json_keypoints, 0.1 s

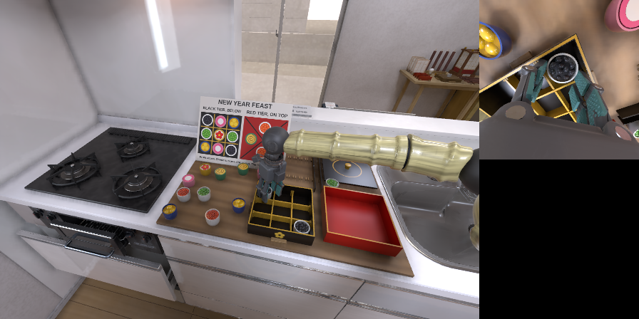R 705 -30 60, 0 0 -100, 63 -77 0, 53. Base. Camera 136 10 652, 78 10 -61, 13 -99 0
{"arm": {"points": [705.3, -30.2, 180.2, 681.8, -1.7, 60.3, 728.1, -58.2, 60.1]}, "base": [0.0, 0.0, 0.000]}

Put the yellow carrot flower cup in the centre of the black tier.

{"arm": {"points": [705.5, -30.5, 186.0, 682.0, -2.0, 66.1, 728.3, -58.5, 65.8]}}
